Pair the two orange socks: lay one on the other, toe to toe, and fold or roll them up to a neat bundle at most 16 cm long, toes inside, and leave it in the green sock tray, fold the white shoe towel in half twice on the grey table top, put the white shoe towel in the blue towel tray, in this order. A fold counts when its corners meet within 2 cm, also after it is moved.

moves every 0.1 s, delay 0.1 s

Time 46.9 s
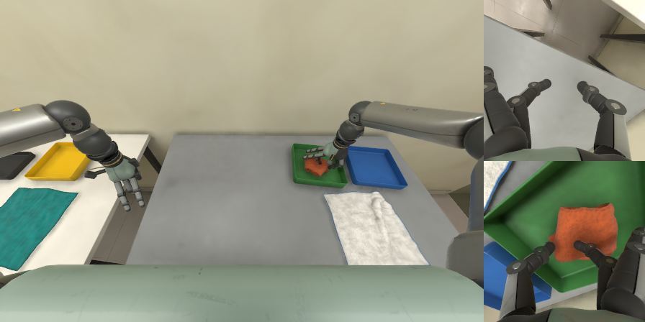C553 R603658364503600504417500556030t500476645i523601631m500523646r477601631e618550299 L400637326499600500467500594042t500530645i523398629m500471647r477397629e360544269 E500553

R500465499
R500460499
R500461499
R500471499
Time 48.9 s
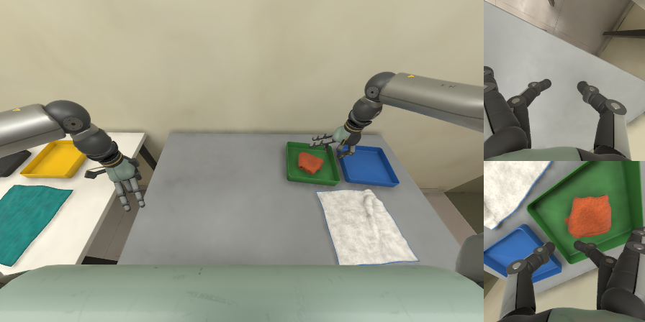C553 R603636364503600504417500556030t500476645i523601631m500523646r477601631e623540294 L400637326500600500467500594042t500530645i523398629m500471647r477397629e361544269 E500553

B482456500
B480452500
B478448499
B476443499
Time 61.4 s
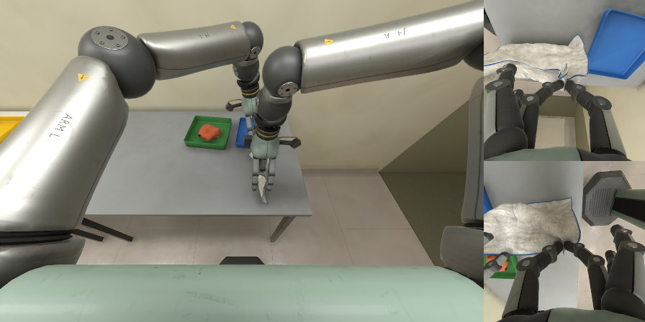C553 R517607327497600500500500400000t500489645i523578645m500506647r477578645e586512308 L517607376522598499501501600000t500509645i523420645m500492647r477422645e452528319 E500553

R525475499500501498500e515480480 L525476498e532489489
R518482498i500502499r500502499 L518482498501500499500
R511489498 L512487498
R504494499 L504494499
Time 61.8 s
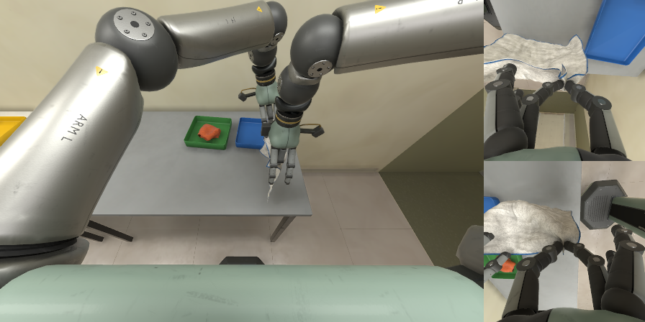C553 R527597327499600500500500400000t500489646i523579645m500506648r477579645e594504300 L528597375523597500501500600000t500509645i523420645m500492647r477422645e463523315 E500553

hold
R499499500500500499500
R499500499
hold
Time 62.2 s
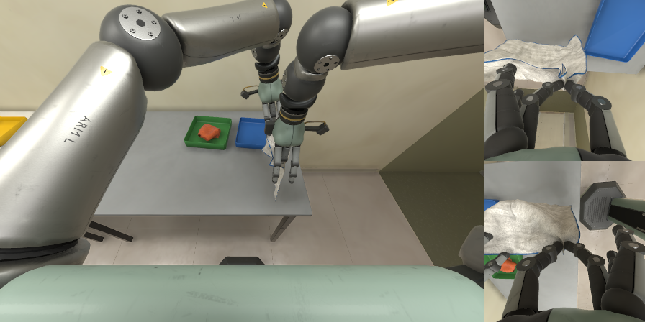C553 R529596327499600500500500400000t500489646i523580644m500506648r477580644e595503299 L529596375524597500501500600000t500509645i523420645m500492647r477422645e465522314 E500553

hold
L498500497
L497501497
hold
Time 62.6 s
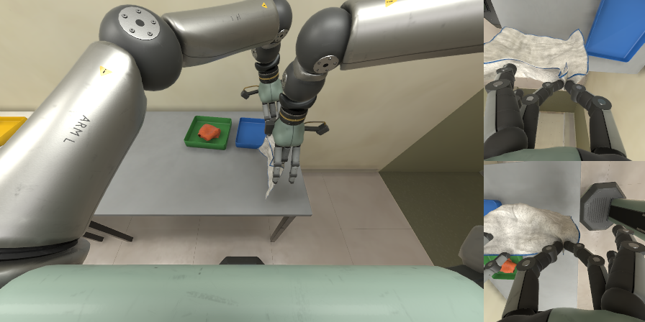C553 R529596327499600500500500400000t500489646i523580644m500506648r477580644e594503299 L529596375524597500501500600000t500509645i523420645m500492647r477422645e465522315 E500553

hold
hold
hold
hold
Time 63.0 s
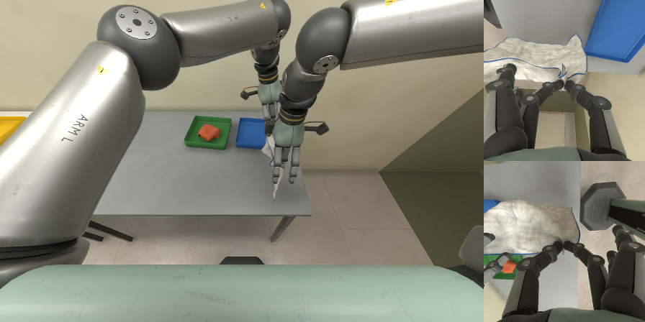C553 R529596327500600500500500400000t500489646i523580644m500506648r477580644e595503299 L529597375524597500501500600000t500509645i523420645m500492647r477422645e464522315 E500553

hold
L498499498
hold
hold
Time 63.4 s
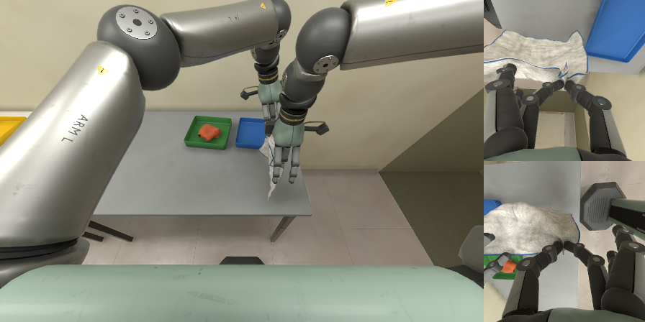C553 R529596327500600500500500400000t500489646i523580644m500506648r477580644e595503299 L529596375524597500501500600000t500509645i523420645m500492647r477422645e464522315 E500553

hold
hold
hold
hold
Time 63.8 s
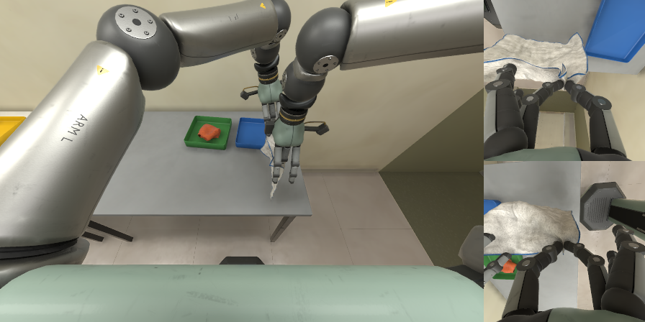C553 R529596327500600500500500400000t500489646i523580644m500506648r477580644e595503299 L529596375524597500501500600000t500509645i523420645m500492647r477422645e464522315 E500553

hold
hold
hold
hold
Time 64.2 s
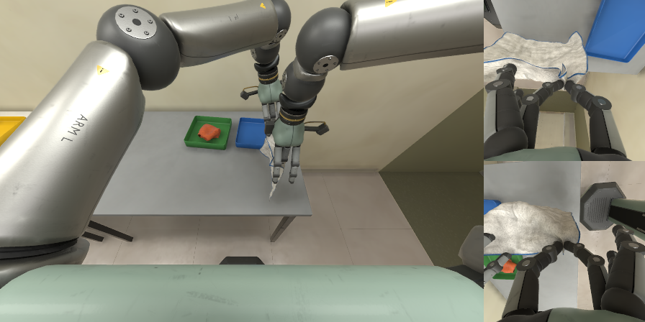C553 R529596327500600500500500400000t500489646i523580644m500506648r477580644e595503299 L529596375524597500501500600000t500509645i523420645m500492647r477422645e464522315 E500553

hold
hold
hold
hold
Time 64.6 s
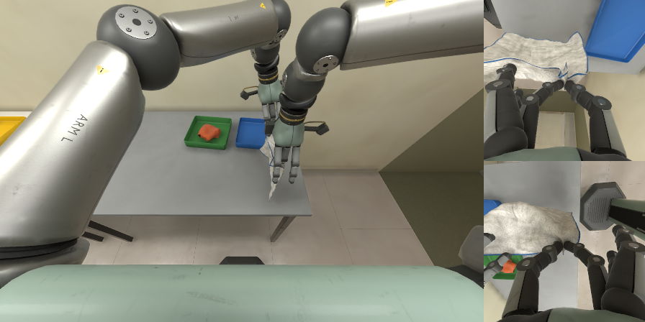C553 R529596327500600500500500400000t500489646i523580644m500506648r477580644e595503299 L529596375524597500501500600000t500509645i523420645m500492647r477422645e464522315 E500553

hold
hold
hold
hold
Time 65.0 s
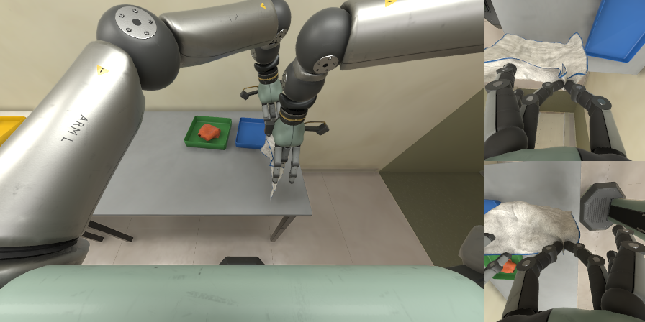C553 R529596327500600500500500400000t500489646i523580644m500506648r477580644e595503299 L529596375524597500501500600000t500509645i523420645m500492647r477422645e464522315 E500553

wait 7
R496503500 L496503499
R493508501 L493508501
R488515503500500501500 L487515504500500501500
R483521505500500502500 L481520505
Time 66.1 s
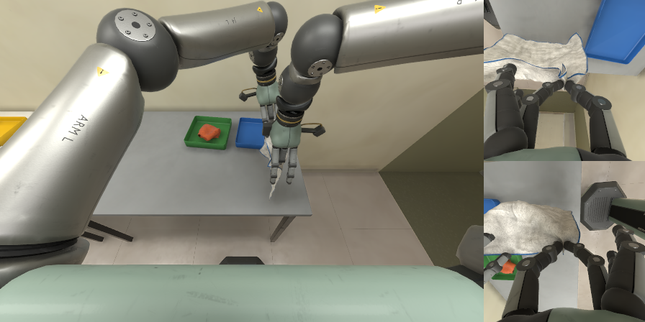C553 R526600328499600500500500400000t500489646i523580644m500506648r477580644e592505302 L526600376523597500501500600000t500509645i523420645m500492647r477422645e463524316 E500553

R475522503501500503500 L474521504500500502500
R467520501501500503500 L467519502500500503500
R462517499500500503500e472510516 L461517499500500503500
R459516498500500503500 L458516497500500503500
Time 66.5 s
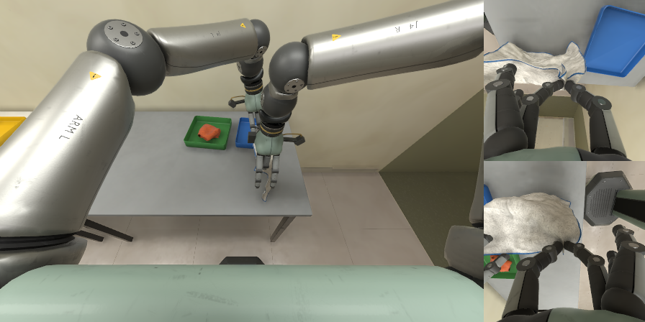C554 R513609330495600500500500400000t500489646i523580644m500506648r477580644e583511309 L513609378519598500501500600000t500509645i523420645m500492647r477422645e452527319 E500553

R458515496501500503500 L457515495500500503500
R458515495501500503500 L458514494500500503500
R458515494500500503500 L459514494500500503500
R459515493500500503500 L459515493500500503500
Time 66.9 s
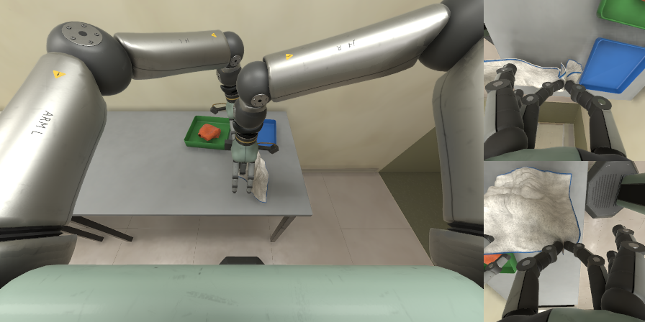C553 R497615329492600501500501400000t500489646i523580644m500506648r477580644e573515313 L497615377516599500501500600000t500509645i523420645m500492647r477422645e441527320 E500553

R460515493500500503500 L459515493500500503500
R459514493500500504500e467513506 L459514493500500503500
R458514493501500504500 L458514494500500503500
R459514494501500504500m500487494 L458514494500500503500
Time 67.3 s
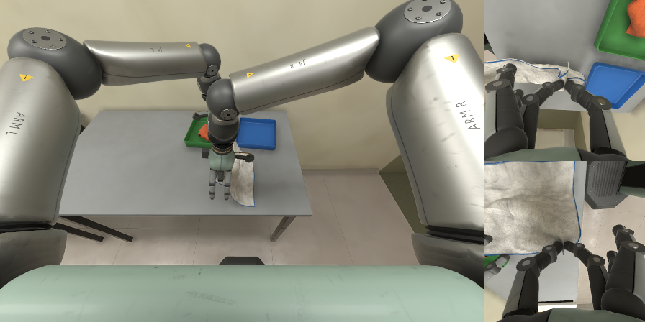C553 R477623326487599501500501400000t500489646i523580644m500506648r477580644e555522317 L477623374511599500501500600000t500509645i523420645m500492647r477422645e423529318 E500553

R459516495500500504500i500499500m500488495r500499500 L460516495500500504500
R461517496500500504500 L462518496500500504500
R465522497500500504500m500487494 L465522498500500504500
R468526498500500505500i500501500m500488495r500501500 L467526499500500504500e491510499
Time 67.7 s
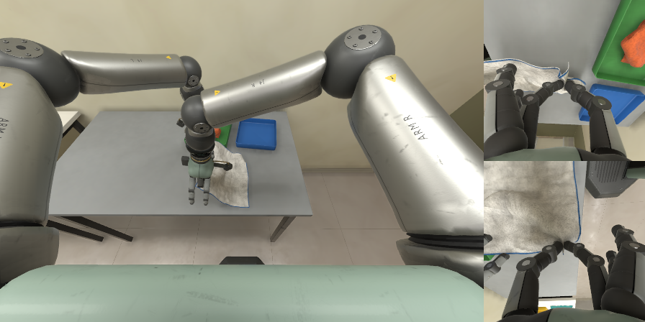C553 R460631325481598500500500400000t500489646i523579644m500506648r477579644e542531318 L460631373506600500501500600000t500509645i523420645m500492647r477422645e414533317 E500553

R472531499500500505500m500487494 L472530500500500505500
R475533501501500505500t500510496i500500501m500485493r500500501 L475532501500500505500
R477535501501500504500t500511495i500498501m500484492r500498501e479527497 L478534501500500504500
R479536501500500504500t500512495m500482491e479527495 L479535501501500503500
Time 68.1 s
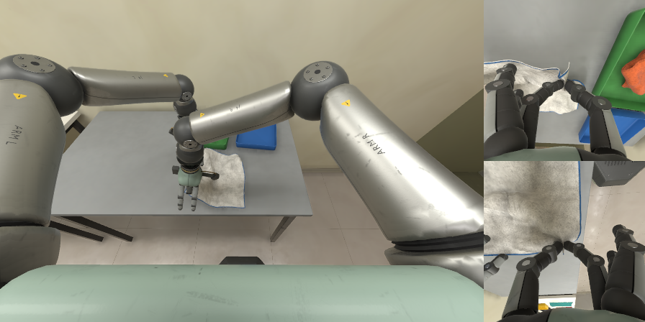C554 R448646325475597501500500400000t500489646i523580645m500506648r477580645e532542318 L448646374499600499501501600000t500509645i523420645m500492647r477422645e413539317 E500553

R481533500500500503500t500514494m500480489e482526495 L482534500501500503500e497528503
R484530500501500502500t500515493m500478488e483527494 L484530500
R487528499e485530494 L486528499
R489525499e489531493 L489524499
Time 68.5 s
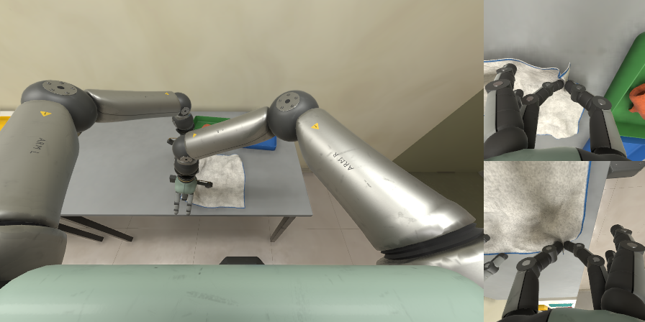C553 R441659326473596501500501400000t500489645i523578645m500506647r477578645e526551316 L441659374497600500501500600000t500509645i523420645m500492647r477422645e413548318 E500553

R491520499500500501500t500513494m500481490e491529494 L491520498
R493515499t500509496i500499500m500486493r500499500e493525494 L493515500
R496510499t500508497i500501500m500488495r500501500 L496511498
R499505499 L499504499
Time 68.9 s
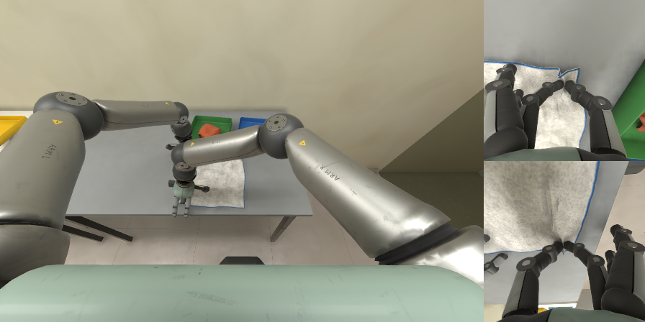C554 R437668326472596500500500400000t500489645i523578645m500506648r477578645e522564313 L437667374497600500501500600000t500509645i523420645m500492647r477422645e412554318 E500553

R501502499i500502499r500502499 L500501499e501507499
Rm500487494
Rt500510496m500485493
Rt500511495i500499500m500483492r500499500
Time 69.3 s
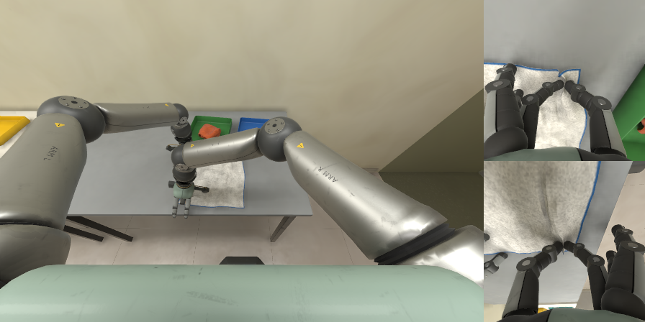C553 R436668326472596501500501400000t500489645i523579644m500506648r477579644e522564313 L437668375497600500501500600000t500509645i523420645m500492647r477422645e412555318 E500553

Ri500499500m500483491r500499500 Lt500488494
R501500498t500506496i500506497m500491494r500506497 L500499500t500494496i500494497m500514493r500494497
R501500496t500496499i500516491m500505498r500516491 L500499502t500505499i500484490m500498498r500483491
R501499495t500489499i500520488m500515499r500520488 L501499503t500513500i500484490m500488500r500482489
R501499495t500487500i500516489m500516500r500516489 L502499502t500514500i500487491m500485500r500485490
R501498495t500488501i500510492r500510492 L502498502t500511501i500490492r500490492
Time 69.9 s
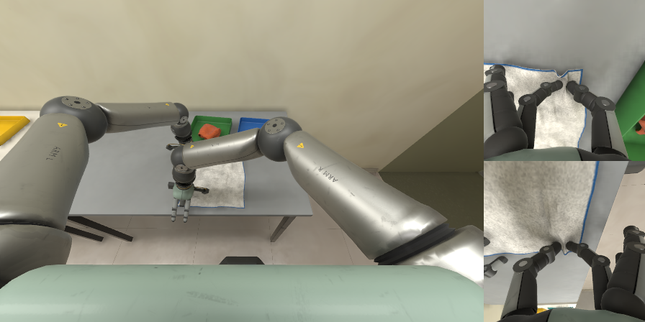C554 R436668325472596501500501400017t500482644i523597634m500516646r477597634e522564313 L437668376497600500501500600016t500518644i523404635m500484646r477405635e413555318 E500553

R501498495t500494501i500506495m500505501r500506495 L501498502t500507500i500493494m500494500r500493494
R501498496 L501498503t500503500r500496496
R501499496t500501500 L501498502t500501500
Rt500501500 L500498501t500499500
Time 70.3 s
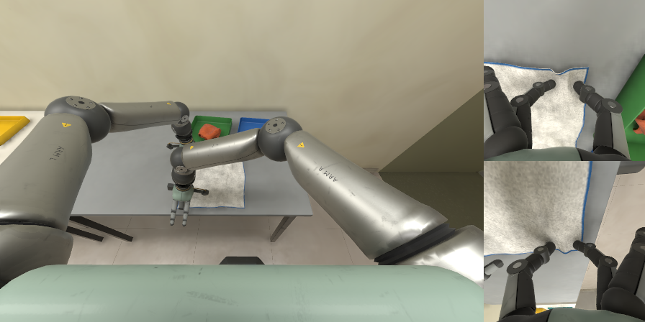C553 R436668323472596501500501400028t500476645i523603629m500522647r477603629e522564313 L437668377497600500501500600028t500524645i523398629m500478646r477398630e414556318 E500553

R502499498
L501499499
hold
R501498499t500499500m500501500 L501498499t500501500m500499500
R501491499 L501491499
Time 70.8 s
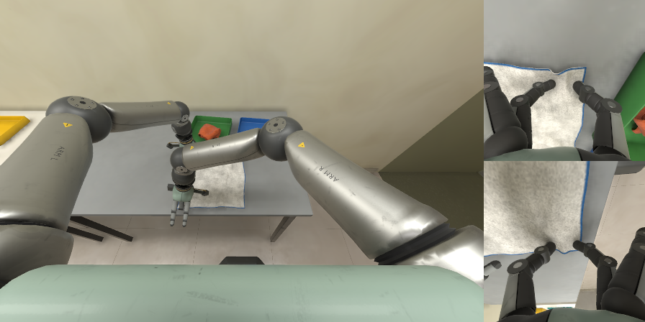C553 R436668323472596501500501400027t500477645i523603629m500522647r477603629e522564313 L437668378497600500501500600027t500523645i523398629m500478646r477398629e415556318 E500553

R501482499500501500500 L501483498
R502473499500503500500t500499500 L502473499500502500500
R504468498500504499500 L504469499500505500500
R508473498499509499500 L508473501500510501500
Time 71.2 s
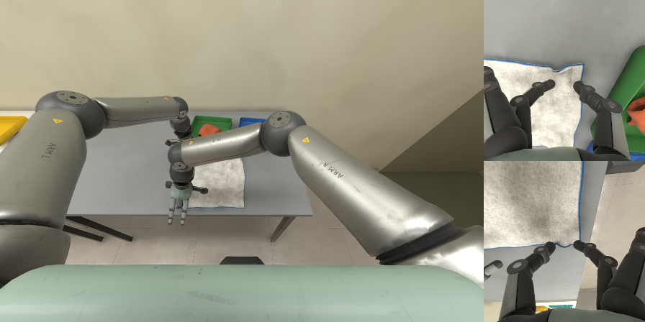C554 R437661323472596501498500400029t500476645i523603629m500522647r477603629e524560314 L437661377497600500502500600029t500524645i523398629m500477646r477398629e413552318 E500553

R510482498498514498500 L510482501500514501500
R512488498497516497500 L512488502500516501500
R512491498497517497500 L513491502501518500500
R513492498497518498500 L513492502501518500500
